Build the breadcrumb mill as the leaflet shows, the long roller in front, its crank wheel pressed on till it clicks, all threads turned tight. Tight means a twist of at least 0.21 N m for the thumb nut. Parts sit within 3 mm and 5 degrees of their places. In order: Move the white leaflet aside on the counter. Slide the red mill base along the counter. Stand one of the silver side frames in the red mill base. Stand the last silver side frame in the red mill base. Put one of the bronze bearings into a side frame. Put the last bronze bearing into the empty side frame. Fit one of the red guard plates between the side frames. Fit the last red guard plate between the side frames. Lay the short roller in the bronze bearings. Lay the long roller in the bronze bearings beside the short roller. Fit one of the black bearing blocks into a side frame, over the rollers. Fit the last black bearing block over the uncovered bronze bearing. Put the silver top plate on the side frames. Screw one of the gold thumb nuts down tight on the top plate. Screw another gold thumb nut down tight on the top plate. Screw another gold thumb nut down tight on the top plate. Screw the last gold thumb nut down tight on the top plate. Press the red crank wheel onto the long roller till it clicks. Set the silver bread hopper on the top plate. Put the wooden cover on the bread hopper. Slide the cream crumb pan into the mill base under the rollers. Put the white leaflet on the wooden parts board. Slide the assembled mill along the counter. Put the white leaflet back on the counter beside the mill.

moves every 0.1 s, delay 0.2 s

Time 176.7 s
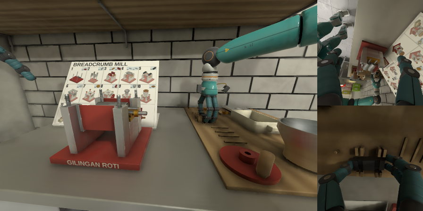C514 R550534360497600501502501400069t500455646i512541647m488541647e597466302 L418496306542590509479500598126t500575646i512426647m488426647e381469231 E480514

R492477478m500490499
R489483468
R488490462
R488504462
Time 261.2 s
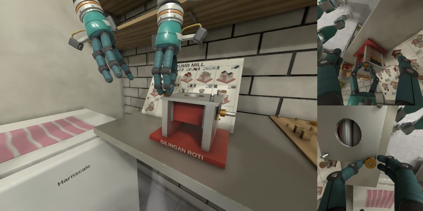C514 R505503324497600501491501400033t500474645i512524647m488525647e579451306 L476495326542591500500500600126t500575646i512426646m488426647e417454261 E480514

R500500499501441500500e499503501
R500500500501441499500
R500500500500441499500
R500501500500441500500
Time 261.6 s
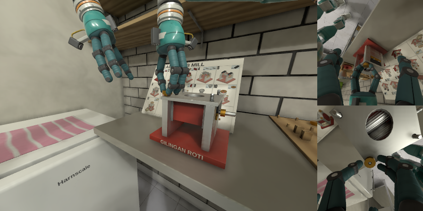C514 R505503324497600502570503429033t500474645i512524647m488524647e579453306 L476495326542591500500500600126t500575646i512426646m488426647e417454261 E480514

R500500500500442500500
R500500500501441500500
R499500500501441500500e500502500
R500500500501441500500
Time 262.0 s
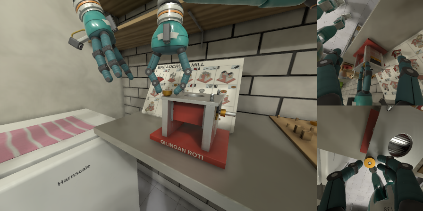C514 R505503323497600501600503496033t500474645i512524647m488524647e579456307 L476495326542591500500500600126t500575646i512426646m488426647e417454261 E480514

R500499500501442500500
R500501500500441499500
R500500500500441499500
R500500500500441500500
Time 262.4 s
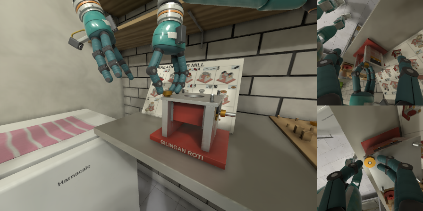C514 R505503324497600501567501574033t500474645i512524647m488524647e578458307 L476496326542591500500500600126t500575646i512426646m488426647e417455261 E480514

R500500500501441500500
R500500500501441500500
R500500499500441500500e499501500
R499500500500441500500
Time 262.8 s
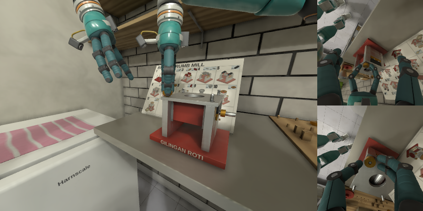C514 R505503324497600501487498599033t500474645i512524647m488524647e578460307 L476495326542591500500500600126t500575646i512426646m488426647e417455261 E480514

R500501500501441500500
R500502500501445499500
R500501500501465499500
hold
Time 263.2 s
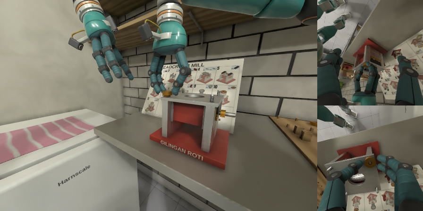C514 R505504323497600501411497546033t500474645i512524647m488524647e578462308 L476496326543591500500500600126t500575646i512426646m488426647e417455261 E480514

R500500500500498500500
hold
hold
R500501500500502500500t500504500i500496500m500496500
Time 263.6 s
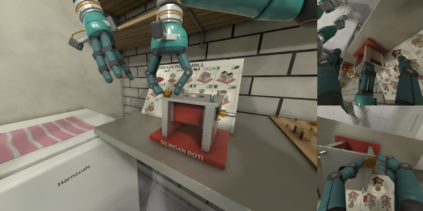C514 R505504324497600502407497536033t500474645i512524647m488524647e578462308 L476496326542591500500500600126t500575646i512426646m488426647e417455261 E480514

R500501500500503500500t500505500i500495500m500495500
R500501500500504500500t500505500i500495500m500495500
R500501500500504500500t500505500i500495500m500495500
R500500500500503500500t500499500i500495500m500495500
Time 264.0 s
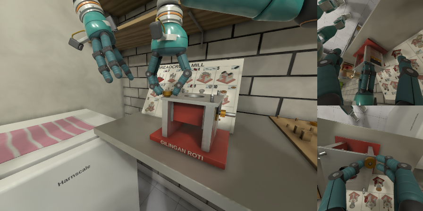C514 R505504324497600502408497540024t500478646i512520647m488520647e578462308 L476496326542591500500500600126t500575646i512426646m488426647e417455261 E480514

R500500500500503500500t500499500i500495500m500495500
R500500500500504500500i500495500m500499500
R500500500500505500500t500504499i500498499m500498499
R501500500499510500500t500510498i500495498m500494498
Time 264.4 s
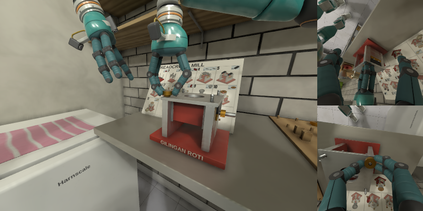C514 R505504324497600502411497545022t500478646i512516647m488517647e578462308 L476496326543591500500500600126t500575646i512426646m488426647e417455261 E480514

R501500500499518500500t500513496i500493497m500491497
R500500500500534500500t500509497i500494497m500492497
R500500500500549500500i500493497m500491497
R500500500500557501500t500508497e502494499
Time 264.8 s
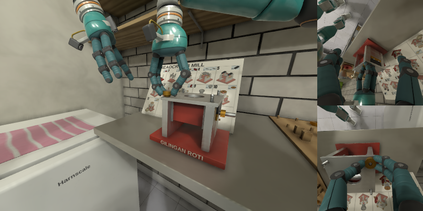C514 R505504323497600501427497568018t500481645i512515646m488517647e578462308 L476496326542591500500500600126t500575646i512426646m488426647e417455261 E480514

R501500500500558501500t500509497i500493498m500490497
R501500500500558500500t500510497i500492498
R501500500499558500500t500511496i500491497m500489496
R501500500499559500500t500513495i500490496m500489496
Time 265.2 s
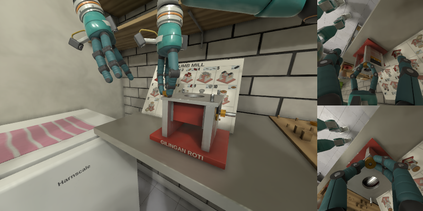C514 R505504324497600502512499599018t500481645i512515646m488517647e578460307 L476495326543591500500500600126t500575646i512426646m488426647e417455261 E480514

R501500500499558501500
R501500500500558501500e502493499
R501500499500558500500i500491497
R501500499499559500500
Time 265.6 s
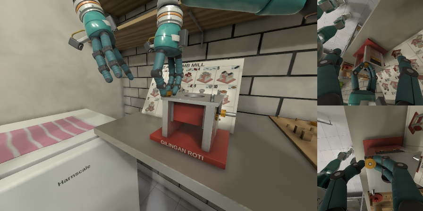C514 R505504324497600502583502555018t500480645i512514646m488516646e579458307 L476495326543591500500500600126t500575646i512426646m488426647e417454261 E480514

R501500499499558500500
R501500499499558500500
R501500499499558500500
R501500499499558500500e501493498
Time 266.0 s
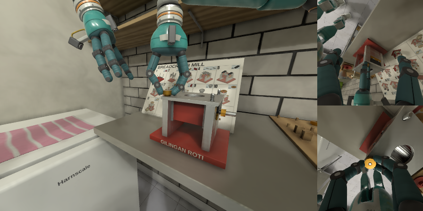C514 R505504324497600501599503484018t500480645i512514646m488516646e579456307 L476495326542591500500500600126t500575646i512426646m488426647e417454261 E480514

R500500499500558500500
R500500499500558500500
R500500499500558501500
R500500500499559501500
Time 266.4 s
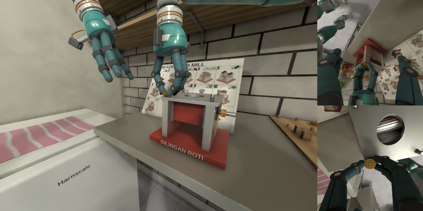C514 R505504324497600501552503415018t500480645i512514646m488516646e579453306 L476495326543591500500500600126t500575646i512426646m488426647e417455261 E480514

R500500500499559500500
R501500500499558500500e500492498
R501500500500558500500
R501500500500558500500
